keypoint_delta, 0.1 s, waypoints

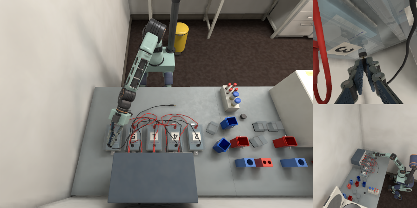R -257 797 155, -36 52 -78, 90 -1 -43, 10. Base. Camera 889, 0 90 44, 100 0 0

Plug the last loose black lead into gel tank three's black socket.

R499517500511500496493500504 B500501500
